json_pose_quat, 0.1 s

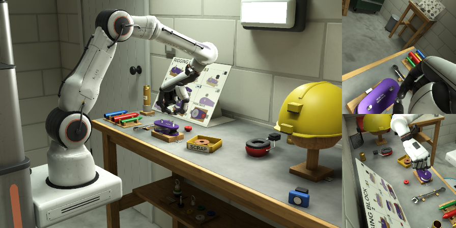R 570 71 90, 0 0 -100, -33 95 0, 2, tips 24 50 154, 26 83 156, 9 64 89, -14 60 79, -31 60 72. Base. Camera -511 -1127 533, 64 72 -26, 74 -67 -1
{"arm": {"position": [0.570, 0.071, 0.090], "rotation": [0.002, -0.165, 0.986, -0.001], "gripper": 0.002, "thumb": [0.024, 0.050, 0.154], "index": [0.026, 0.083, 0.156], "middle": [0.009, 0.064, 0.089], "ring": [-0.014, 0.060, 0.079], "little": [-0.031, 0.060, 0.072]}, "base": [0.000, 0.000, 0.000]}

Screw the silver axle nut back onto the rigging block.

{"arm": {"position": [0.547, 0.100, 0.090], "rotation": [-0.002, -0.182, 0.983, 0.002], "gripper": 0.000, "thumb": [0.026, 0.062, 0.148], "index": [0.028, 0.073, 0.150], "middle": [0.009, 0.064, 0.088], "ring": [-0.014, 0.061, 0.079]}}
